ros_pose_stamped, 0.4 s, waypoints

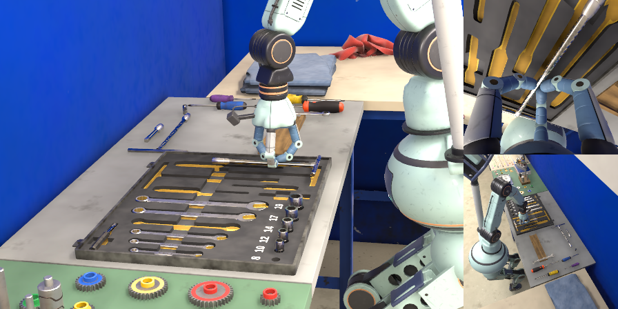R 272 187 833, 0 0 -100, 0 -100 0, 5, tips 0 -15 132, 6 5 133, -6 5 132. Base. Camera -21 1704 1423, 23 -91 -34, -97 -23 -5
pose: {position: {x: 0.2724, y: 0.1873, z: 0.8333}, orientation: {x: -1.000, y: 0.000, z: 0.001, w: 0.001}}
gripper: {position: 0.0047}
thumb: {thumb_x: 0.0000, thumb_y: -0.0154, thumb_z: 0.1323}
index: {index_x: 0.0058, index_y: 0.0046, index_z: 0.1327}
middle: {middle_x: -0.0064, middle_y: 0.0051, middle_z: 0.1323}
base: {forward: 0.0000, left: 0.0000, turn_left: 0.000}

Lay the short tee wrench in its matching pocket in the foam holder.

pose: {position: {x: 0.2740, y: 0.1864, z: 0.8157}, orientation: {x: -1.000, y: 0.004, z: 0.000, w: -0.009}}
gripper: {position: 0.0000}
thumb: {thumb_x: 0.0000, thumb_y: -0.0098, thumb_z: 0.1291}
index: {index_x: -0.0014, index_y: -0.0006, index_z: 0.1265}
middle: {middle_x: -0.0003, middle_y: 0.0006, middle_z: 0.1272}
base: {forward: 0.0000, left: 0.0002, turn_left: 0.000}
